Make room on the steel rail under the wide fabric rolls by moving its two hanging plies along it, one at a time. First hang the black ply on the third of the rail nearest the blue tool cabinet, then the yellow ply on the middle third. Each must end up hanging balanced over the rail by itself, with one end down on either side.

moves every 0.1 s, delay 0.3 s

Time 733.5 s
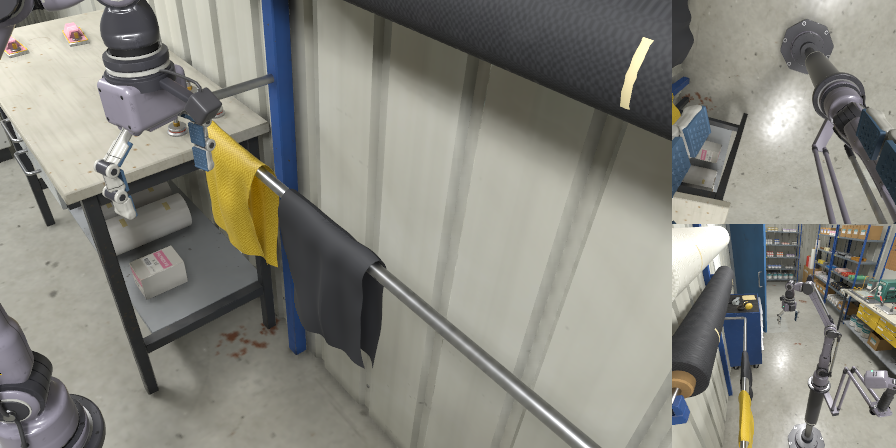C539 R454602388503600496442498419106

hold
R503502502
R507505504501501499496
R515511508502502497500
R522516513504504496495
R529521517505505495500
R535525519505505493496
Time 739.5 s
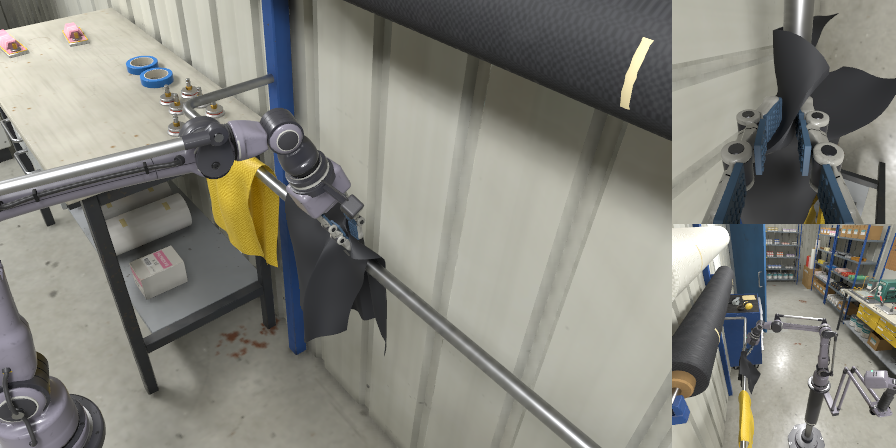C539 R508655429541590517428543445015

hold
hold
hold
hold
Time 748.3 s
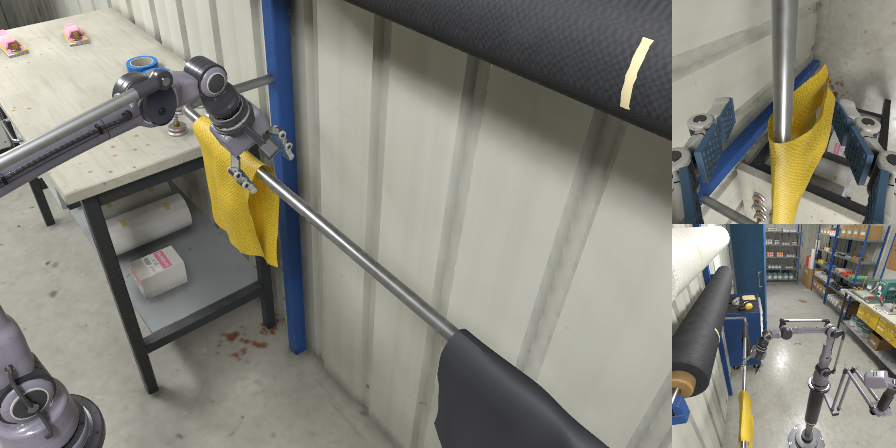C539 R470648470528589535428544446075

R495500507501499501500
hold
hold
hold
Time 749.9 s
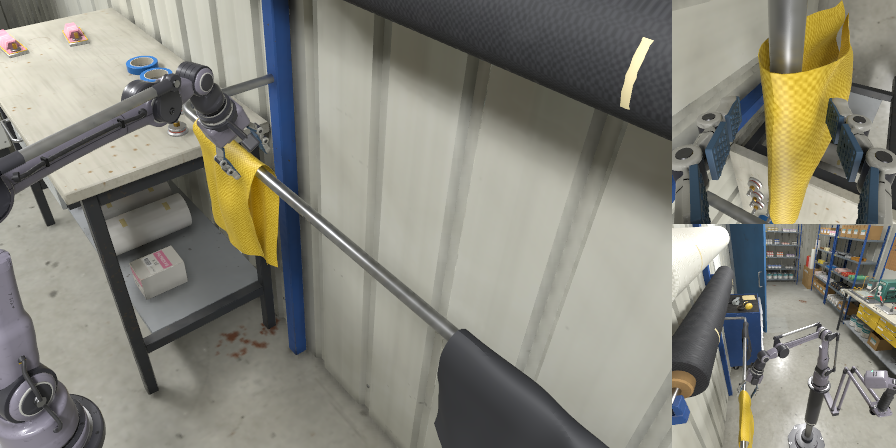C539 R460662496525589538428543446066

hold
R501500500500500500460
R501500500500500500460
R500500500500500500460
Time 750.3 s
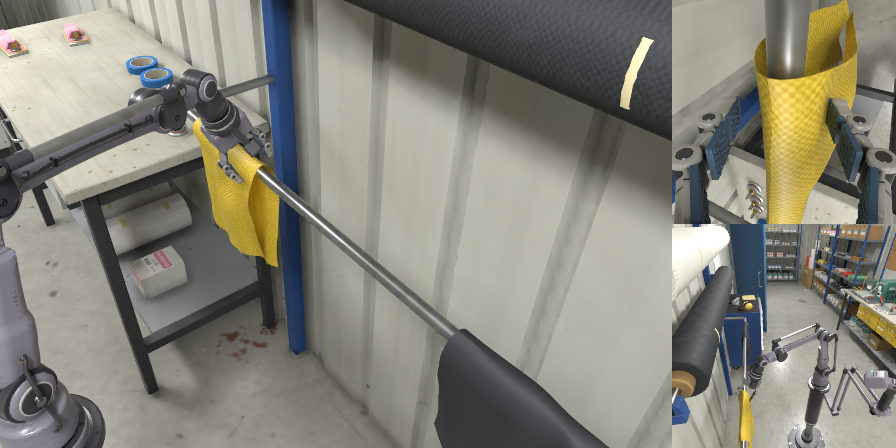C539 R460665497525589538428543446066

R500500500500500500460
hold
hold
R501500500
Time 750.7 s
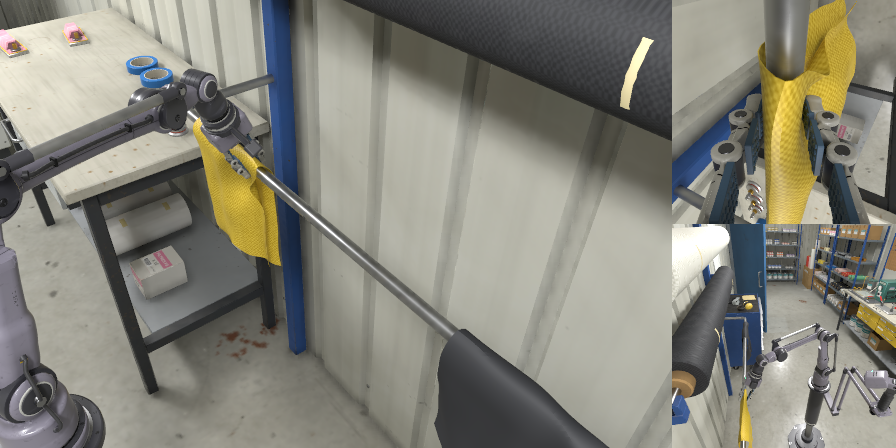C539 R460664497525589538428543446026

R500498499
R500495498
R499492497
R498490496
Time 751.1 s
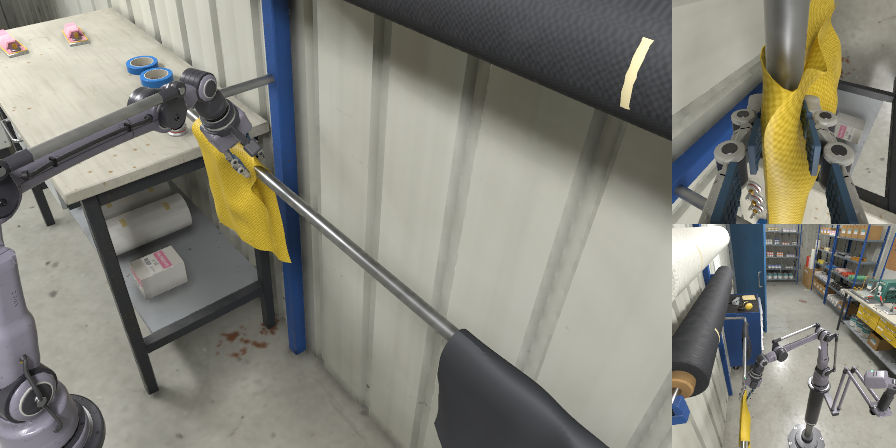C539 R460664497525589538428543446026

R498489496
R498489496
R498489496
R498490496
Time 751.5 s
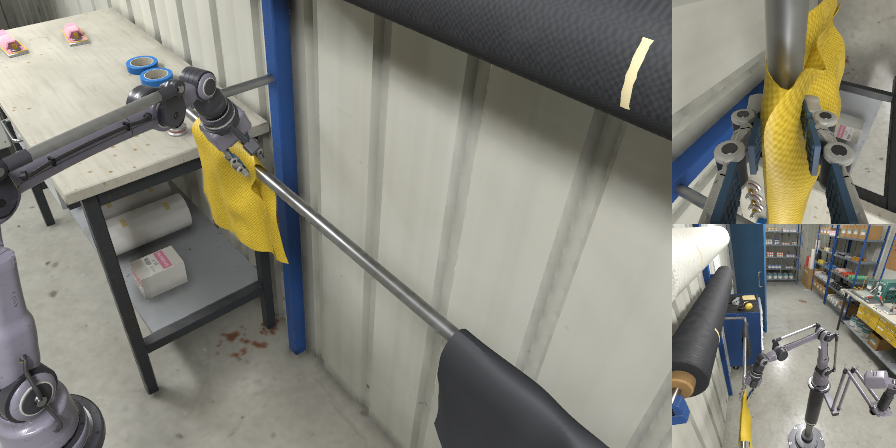C539 R460663496525589538428543446026

R500496498
R503495500
R503492499
R503491499
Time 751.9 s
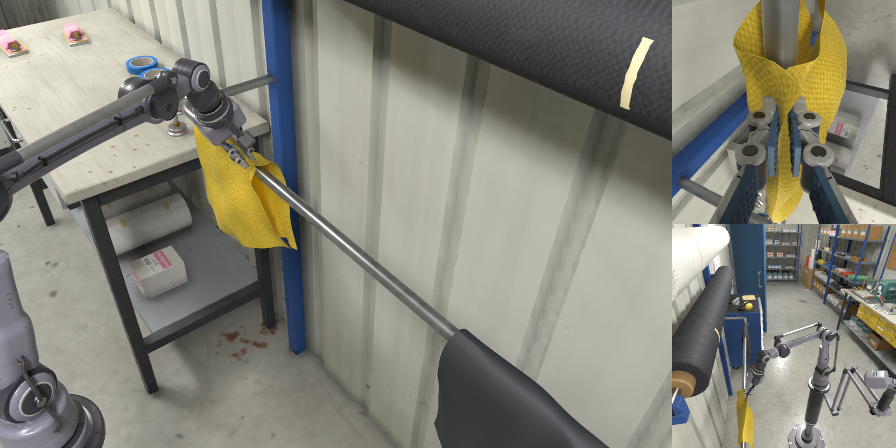C539 R457659494524590537427542445005

R505489502
R507489504
R506493504
R502498502
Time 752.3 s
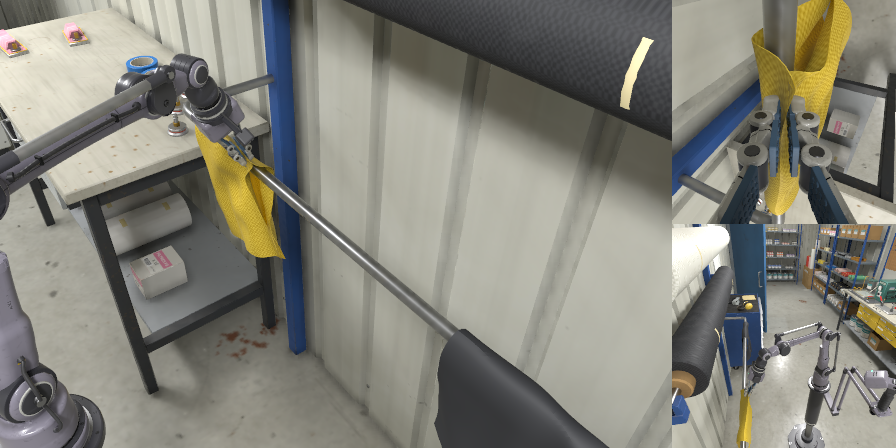C539 R457656493524590537428542445003

hold
hold
hold
hold
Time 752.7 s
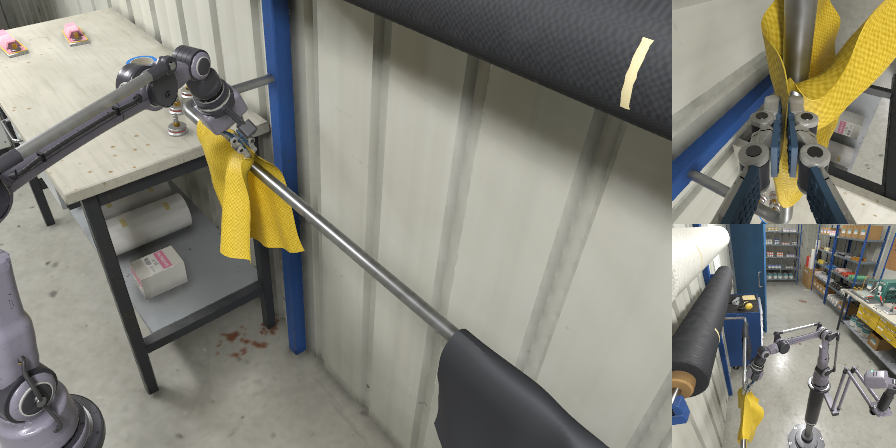C539 R459653494525589538428543446002

hold
hold
hold
hold
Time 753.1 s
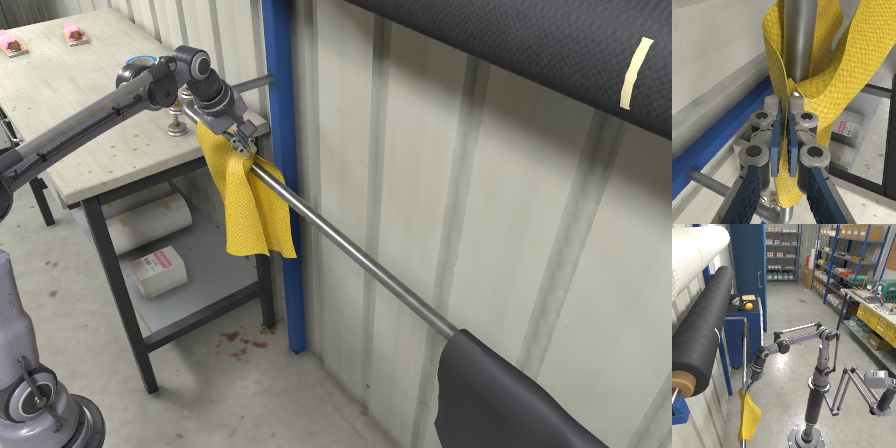C539 R459653494525589538428543446002

hold
hold
hold
hold
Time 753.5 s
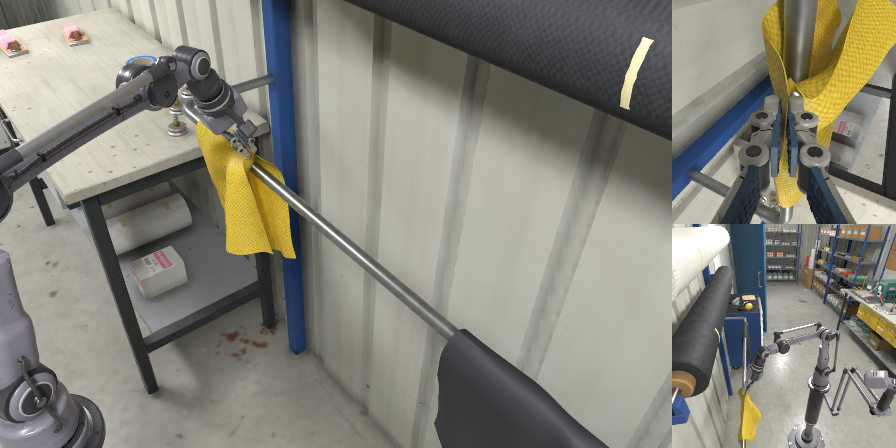C539 R459653494525589538428543446002

hold
hold
R503500496
R508500491499500499500
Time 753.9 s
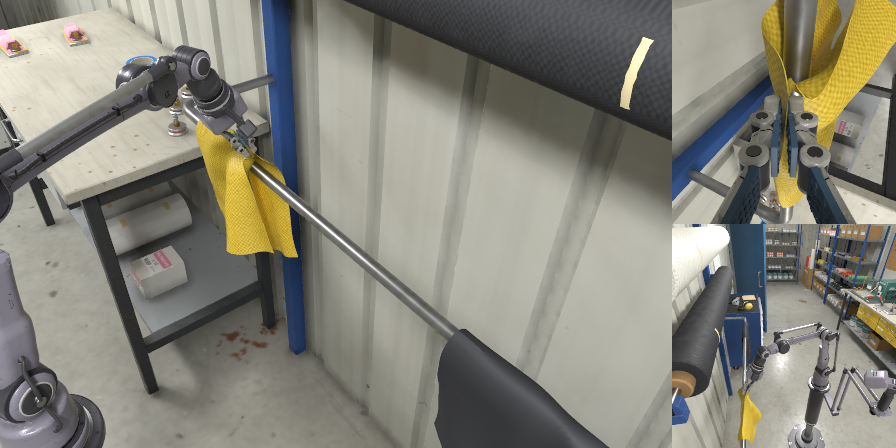C539 R459653494525589538428543446002

R514500484498501499500
R519500477498502498500
R524500469498502498500
R529500463497502497500
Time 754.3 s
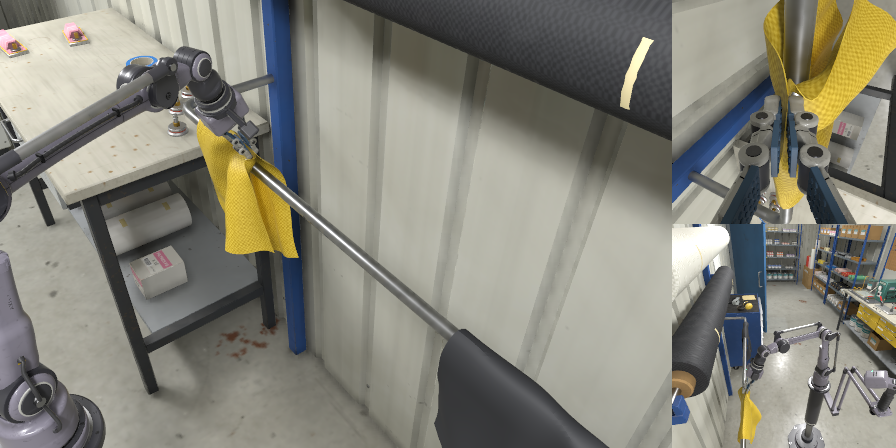C539 R461653492525589537428543445002

R532500460496502497500
R532501459496502497500
R532500459496503497500
R533500459496503497500
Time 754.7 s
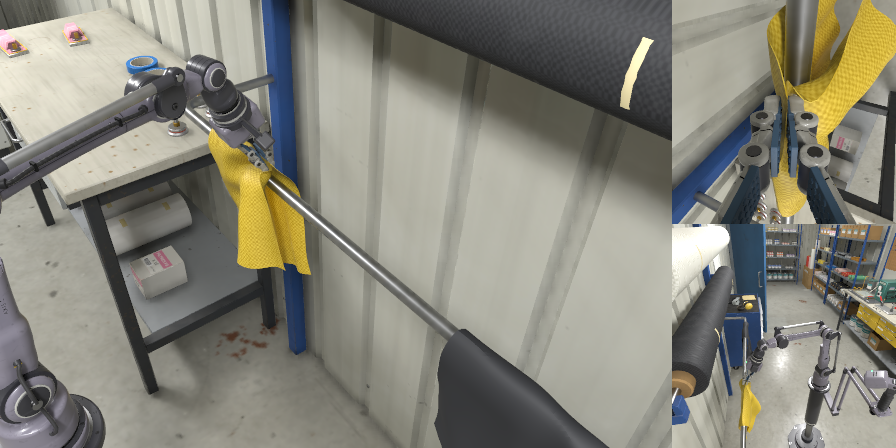C539 R472653477529590533428543446002

R533500459496502497500
R533501459496502497500
R532501459496503496500
R533500459495503496500
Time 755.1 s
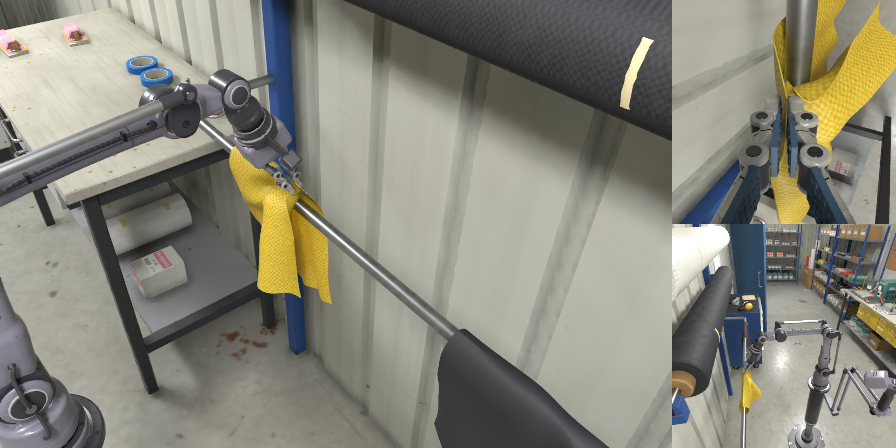C539 R486653459533590527428543446002

R533500459495503497500
R532500459496503497500
R530501462497502497500
R528502466497502497500
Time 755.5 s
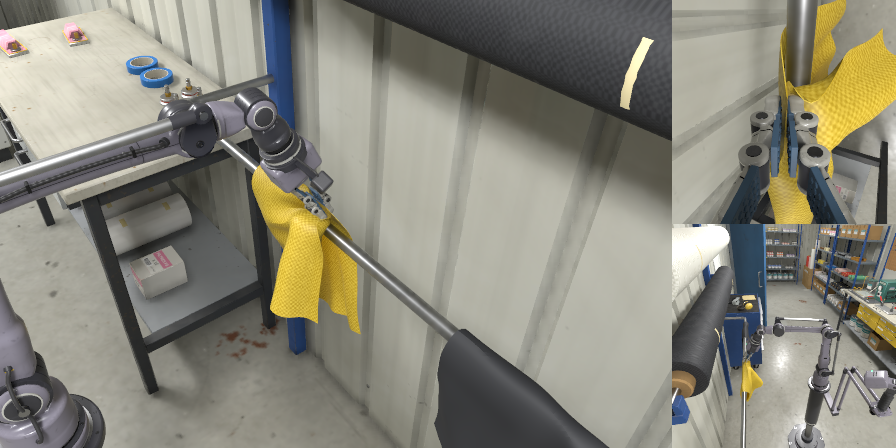C539 R500653441538590520428543445002

R524505472497502498500
R520506478
R515506484
R509506489499500499540
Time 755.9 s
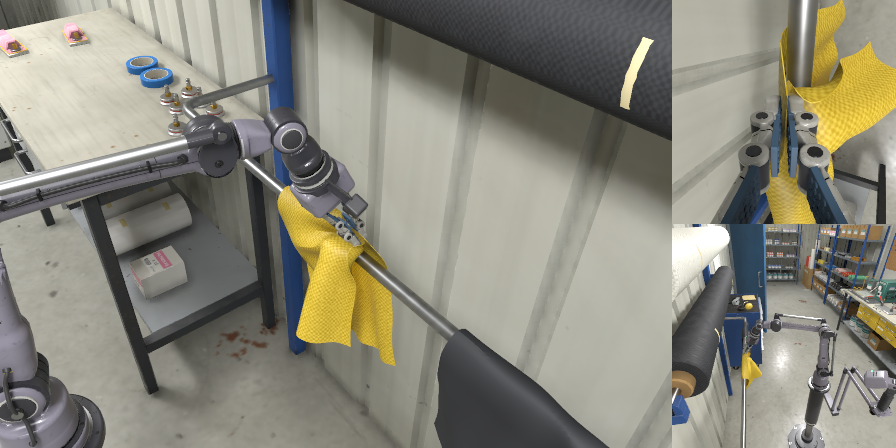C539 R512654425542589515428543446002

R504505495499500500540
R501503499499500500540
R500501500500500500539
hold
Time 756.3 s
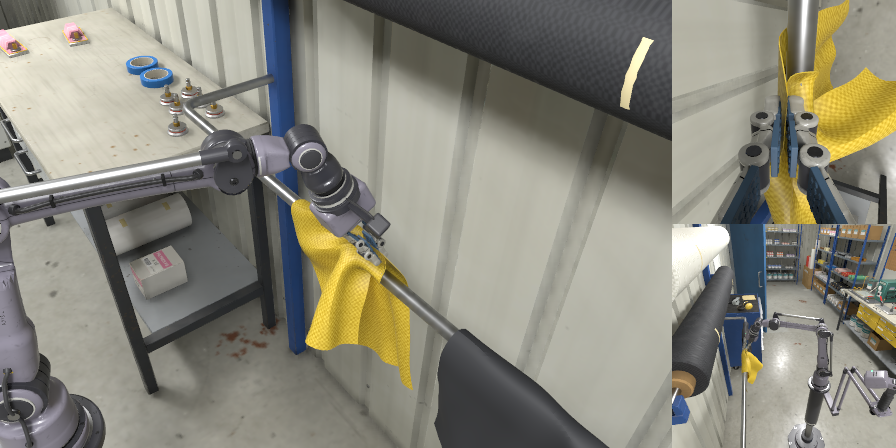C539 R517656418543589515428543446012

hold
R500500501
hold
hold
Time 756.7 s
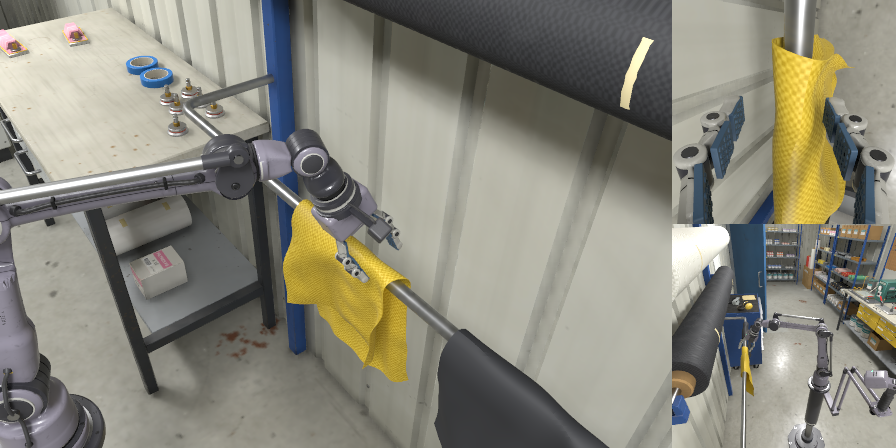C539 R518657418543589515428543446061

hold
hold
hold
hold
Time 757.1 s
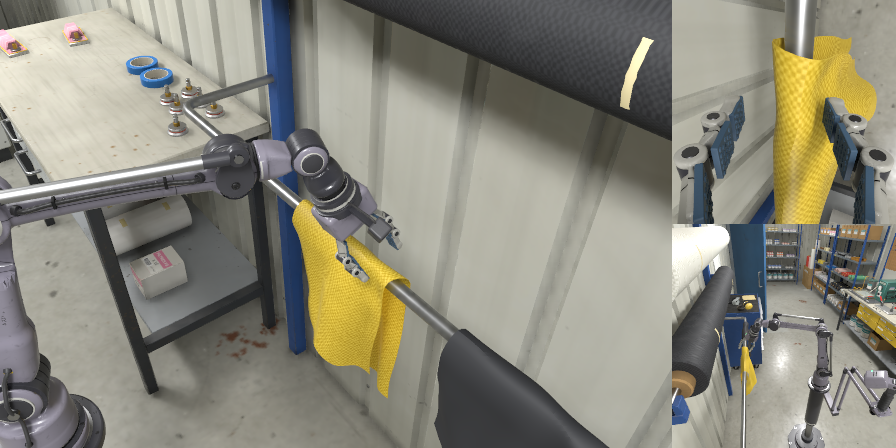C539 R518657418543589515428543446061

hold
hold
hold
hold
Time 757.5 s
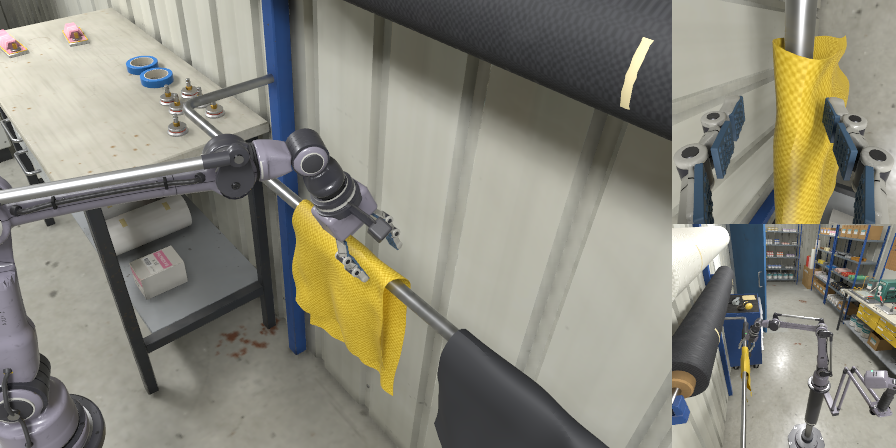C539 R518657418543589515428543446061

hold
hold
hold
hold
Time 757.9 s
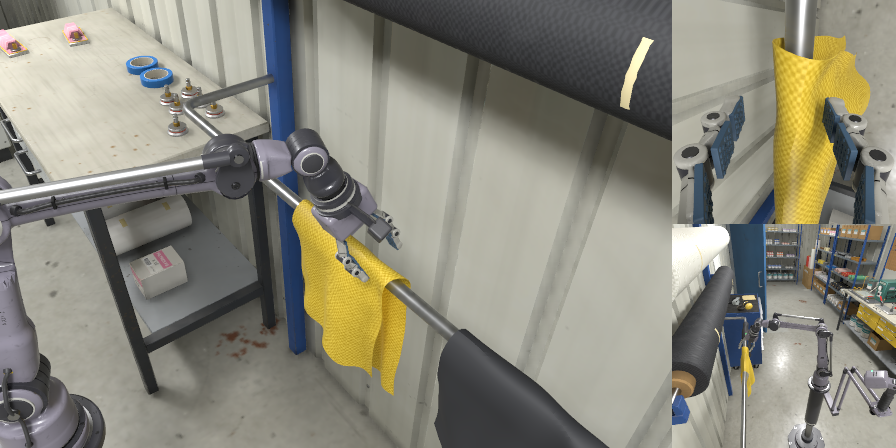C539 R518657418543589515428543446061

R498495499500500500503
R494488498500500500510
R490480496
R487472495500500500509
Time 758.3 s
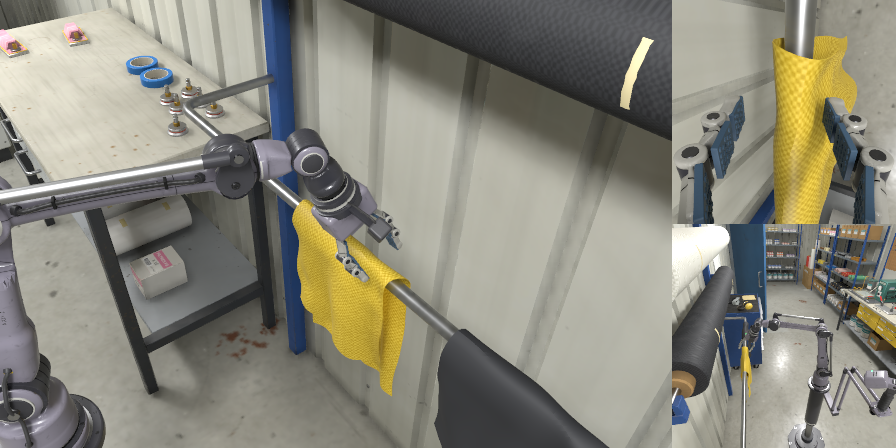C539 R518657418543589515428543446061

R483465494
R480461493500500500507
R481463494
R485469495
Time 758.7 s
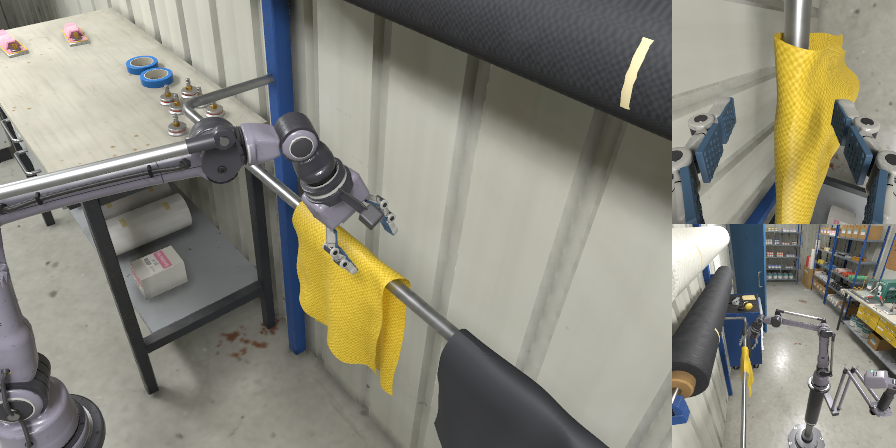C539 R513646417543589514428543446081

R489478496
R493486497
R497493499
R499498500500500500503
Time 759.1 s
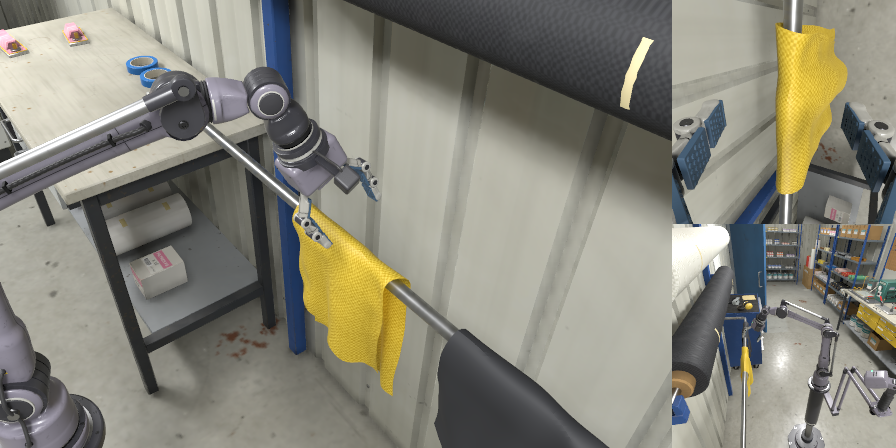C539 R505632414543589514428543446088

hold
hold
hold
hold
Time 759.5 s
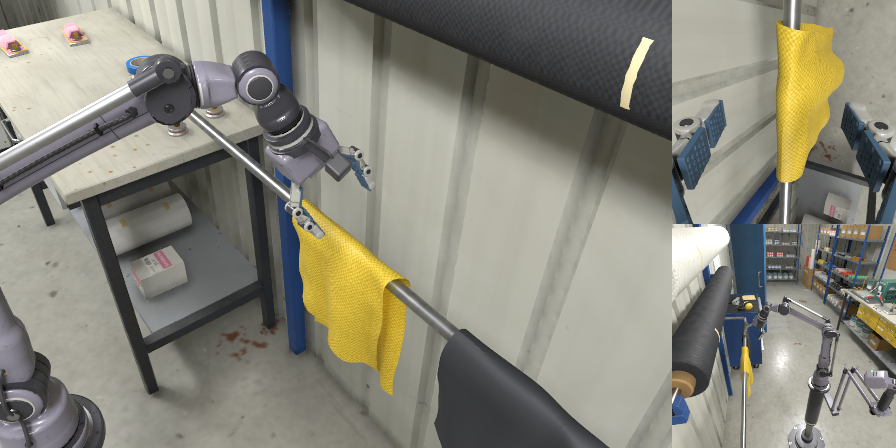C539 R504629414543589514428543446091

hold
hold
hold
hold
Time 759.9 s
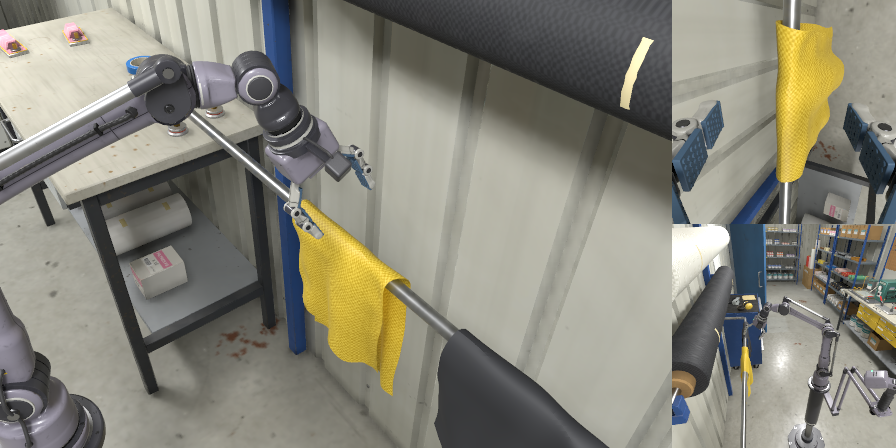C539 R504629414543589514428543446091

hold
hold
hold
hold
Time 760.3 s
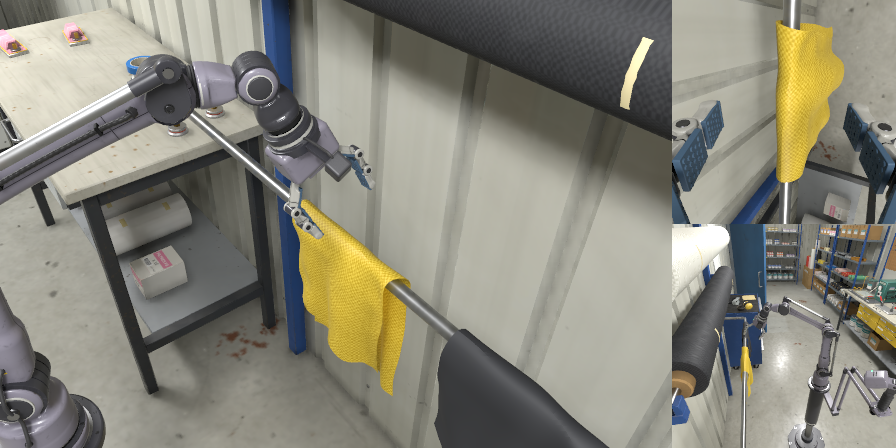C539 R504629414543589514428543446091

done
